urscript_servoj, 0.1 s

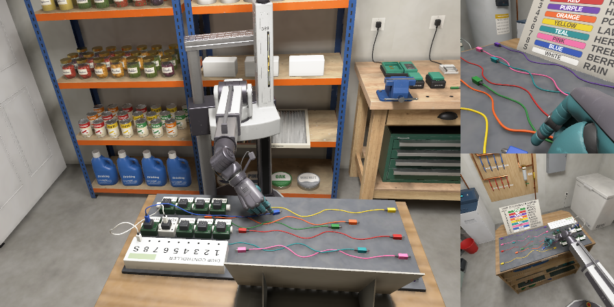R joints 9 92 146 42 -66 -14, 758 49 44, -9 56 -82, 99 15 0, 6, tips 15 30 122, 15 66 123, 6 36 87, -9 31 78, -18 32 70. Torso joints 555. Base. Camera 1762 -113 925, -84 4 -54, 9 99 -7
servoj([0.1496, 1.6105, 0.146, 0.7401, -1.1477, -0.2436])
rq_move(238)
set_thumb([0.015, 0.030, 0.122])
set_index([0.015, 0.066, 0.123])
set_middle([0.006, 0.036, 0.087])
set_ring([-0.009, 0.031, 0.078])
set_little([-0.018, 0.032, 0.070])
set_torso([0.555])
set_base([0.000, 0.000, 0.0000])

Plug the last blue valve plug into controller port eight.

servoj([0.1367, 1.6017, 0.144, 0.7377, -1.1324, -0.2395])
set_thumb([0.014, 0.030, 0.122])
set_index([0.015, 0.065, 0.123])
set_middle([0.006, 0.037, 0.087])
set_little([-0.018, 0.032, 0.071])
